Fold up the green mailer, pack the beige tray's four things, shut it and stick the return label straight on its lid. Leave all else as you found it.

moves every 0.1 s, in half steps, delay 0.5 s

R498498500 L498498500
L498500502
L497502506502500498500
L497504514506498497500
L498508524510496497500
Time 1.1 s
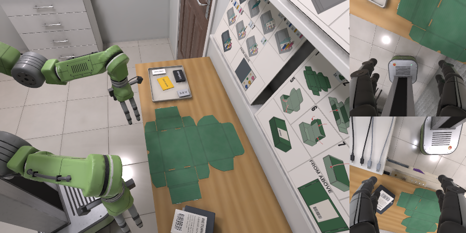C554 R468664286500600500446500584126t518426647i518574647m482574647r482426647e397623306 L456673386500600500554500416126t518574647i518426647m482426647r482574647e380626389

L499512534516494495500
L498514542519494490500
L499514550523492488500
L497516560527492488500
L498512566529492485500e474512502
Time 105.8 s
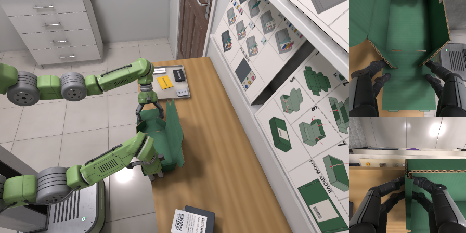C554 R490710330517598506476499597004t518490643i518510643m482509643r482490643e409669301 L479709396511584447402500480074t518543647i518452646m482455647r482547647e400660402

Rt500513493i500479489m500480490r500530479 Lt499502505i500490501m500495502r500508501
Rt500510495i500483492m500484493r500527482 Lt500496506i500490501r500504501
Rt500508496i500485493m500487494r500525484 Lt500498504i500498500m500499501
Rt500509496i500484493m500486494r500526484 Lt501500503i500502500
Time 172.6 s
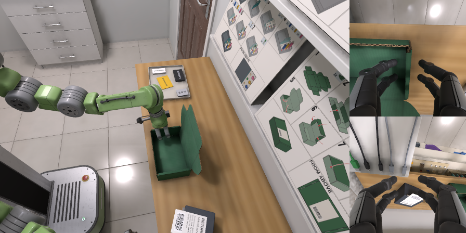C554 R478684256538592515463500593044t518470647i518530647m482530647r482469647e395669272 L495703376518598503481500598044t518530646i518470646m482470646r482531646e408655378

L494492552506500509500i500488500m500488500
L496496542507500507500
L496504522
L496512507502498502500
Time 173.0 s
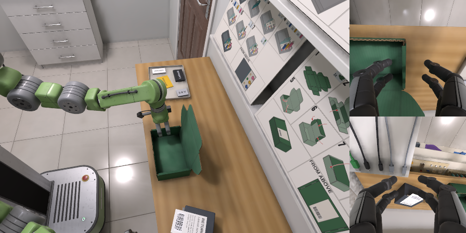C554 R478684256538591515463500593044t518470647i518530647m482530647r482469647e395669272 L495694380511599509481493598074t518545647i518455647m482455646r482544647e413648378

L498518502
L498514502
L496494501
L494474507
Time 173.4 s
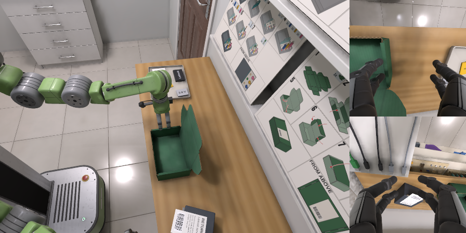C554 R478684256538591515463500593044t518470647i518530647m482530647r482469647e395669272 L494692391504599514482487598107t518562647i518439647m482439646r482561647e416644382

L483470531498500500500
L467484561494500501500
L456500585492500500500
L456512597491500502500
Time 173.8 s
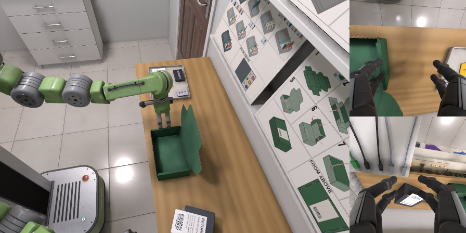C554 R478684256538591515463500593044t518470647i518530647m482530647r482469647e395669272 L494693391503599514482487597108t518562647i518438646m482438646r482562647e416644382

L459522602491500502500
L463526601491500502500
L467526591491500502500
L470524580491500502500
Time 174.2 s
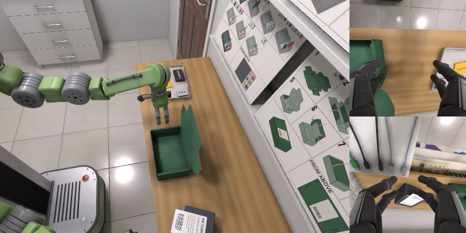C554 R478684256537592515463500593044t518470647i518530647m482530647r482469647e395669272 L491689398502599512482489598108t518562647i518438647m482438646r482562647e414644386

L475516562494500501500
L481512545
L489504524498498500500
hold
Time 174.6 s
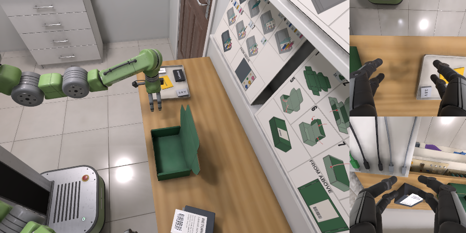C554 R478684256538591515463500593044t518470647i518530647m482530647r482469647e395669272 L482694419501600505482495598108t518562647i518438647m482438646r482562647e408648397

hold
hold
hold
L498500500
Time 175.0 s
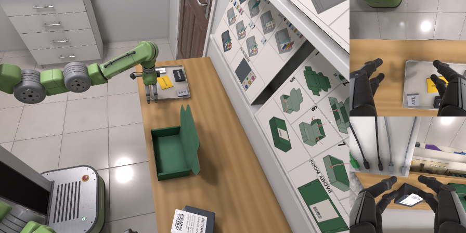C554 R478684257538591515463500593044t518470647i518530647m482530647r482469647e395669272 L478698432500600500482500598108t518562647i518438647m482438646r482562647e406649405

R498494500 L498494500
R498482500e506488499 L498480500e504492499
R498472500e506482499 L498472500e506486499
R498476502e504482499 L498476500e504482499
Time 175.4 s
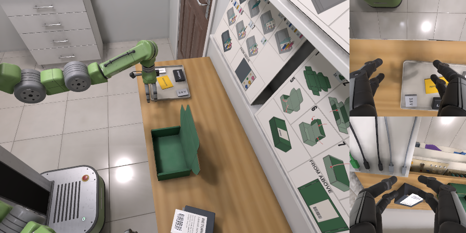C554 R478684256538592515463500593044t518470647i518530647m482530647r482469647e395669272 L477698434500600500481500598108t518562647i518438647m482438646r482562647e406649406

R498482502e502484500 L498484500e502482498
R498484500e502484500 L498486500e502484498
R498484500e502484500 L498484502e502484498
R498482500e502486500 L498482502e502484498
R498484500e502486500 L496484499e502486498
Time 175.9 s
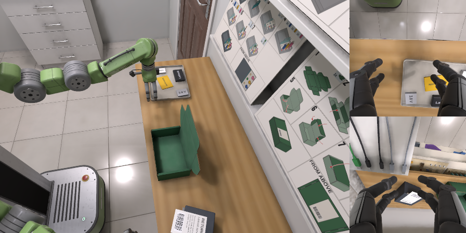C554 R478681256538592515463500593044t518470647i518530647m482530647r482469647e396667272 L477696434500600500481500598108t518562647i518438647m482438646r482562647e406648406

R498484500e502486500 L496484499e502486498
R498484500e502486500 L498484500e502484498
R498482502e502486500 L498482500e502482498
R498484502e502486500 L498484500e502484498
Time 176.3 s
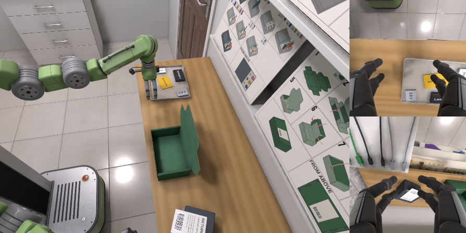C554 R478677256538591515463500593044t518470647i518530647m482530647r482469647e396663272 L477692434500600500481500598108t518562647i518438647m482438646r482562647e407644406

R498484500e502486500 L498484500e502486498
R498486500e502486500 L498484500e502486498
R498486500e502486500 L498486500e502486498
R498486500e502488500 L496486499e502486498
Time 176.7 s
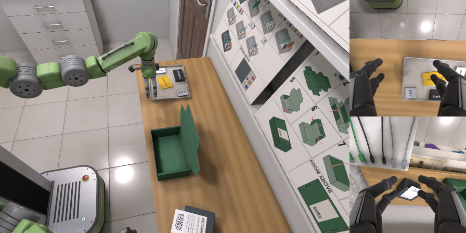C554 R478674256538591515463500593044t518470647i518530647m482530647r482469647e396660272 L477688434500600500481500598108t518562647i518438647m482438646r482562647e406641406

R498486500e502488500 L496486501e502486498
R498488500e502490500 L498490502e502488498
Re500494500 Le502492498
R498498502 L498498500
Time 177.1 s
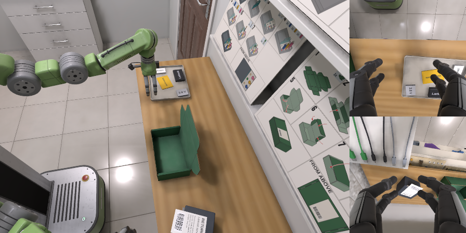C554 R478670257538591515463500593044t518470647i518530647m482530647r482469647e396657272 L477685434500600500481500598108t518562647i518438647m482438646r482562647e407638406

Re500500500 Le502498498
hold
hold
B504503500
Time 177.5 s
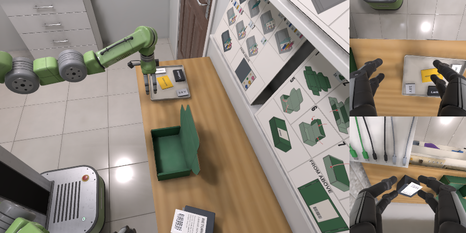C554 R478668256538592515463500593044t518470647i518530647m482530647r482469647e396654272 L477683434500600500481500598108t518562647i518438647m482438646r482562647e406635406

B513510500
B523519500
B532527500
B540533499
